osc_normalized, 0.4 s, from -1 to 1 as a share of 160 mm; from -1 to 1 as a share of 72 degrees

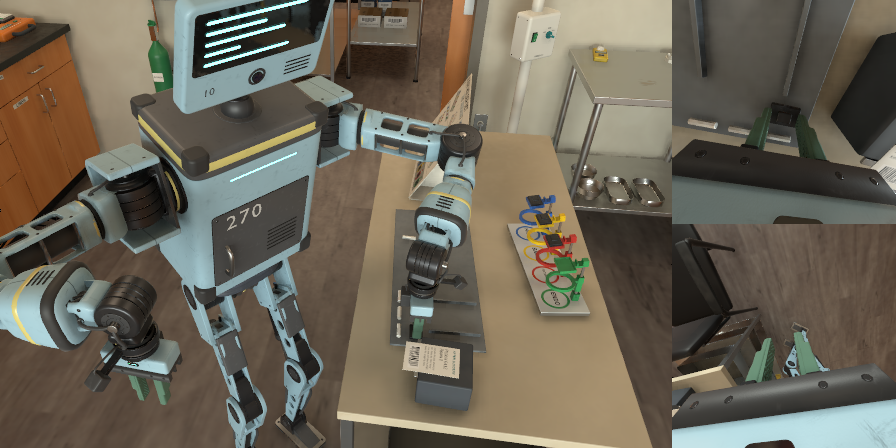R 334 -403 205, 0 -2 -100, -80 -59 1, 29. L 433 173 30, -2 0 -100, 67 -74 -1, 35. Base. Camera 968 -537 992, -60 52 -60, 66 75 -1

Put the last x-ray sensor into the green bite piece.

[0.000, 0.000, 0.000, 0.000, 0.000, 0.000, 0.48, 0.000, 0.001, -0.028, 0.000, -0.001, 0.004, 0.37, 0.000, 0.000, 0.000]
